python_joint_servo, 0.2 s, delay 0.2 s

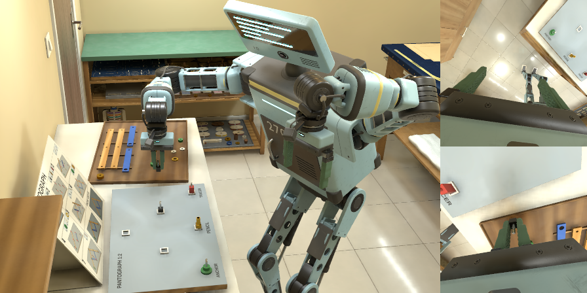R joints 99 56 -79 113 83 -92 1, 454 -276 77, 0 0 -100, 82 -57 0, 15. L joints 1 132 34 85 128 -99 18, 452 418 389, 0 0 -100, 0 -100 0, 110. Torso joints 444. Base. Camera 1302 1205 1067, -53 -70 -47, -80 60 1
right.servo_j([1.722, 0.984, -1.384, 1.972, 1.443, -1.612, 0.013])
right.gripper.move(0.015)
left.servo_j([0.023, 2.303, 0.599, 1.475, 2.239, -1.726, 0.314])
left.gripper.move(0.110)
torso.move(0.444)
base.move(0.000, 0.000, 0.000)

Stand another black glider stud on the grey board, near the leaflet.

right.servo_j([1.724, 0.973, -1.385, 1.965, 1.441, -1.615, 0.019])
right.gripper.move(0.008)
left.servo_j([0.016, 2.300, 0.597, 1.464, 2.236, -1.725, 0.303])
base.move(0.004, 0.007, 0.001)
